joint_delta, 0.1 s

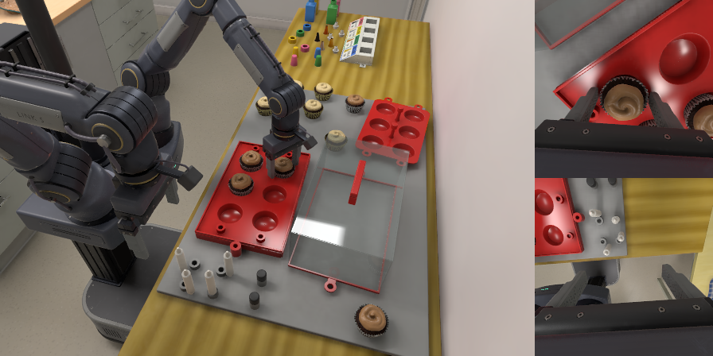R joints -10 1 -13 90 -20 88 -2, 379 -327 264, 0 0 -100, 0 -100 0, 110. L joints -17 44 0 87 -23 58 -7, 511 81 46, 0 0 -100, -62 -79 0, 75. Torso joints 510. Base. Camera 665 -670 800, -18 67 -72, 97 26 0

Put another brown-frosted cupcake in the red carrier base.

L499497501497501506499500 B500500500
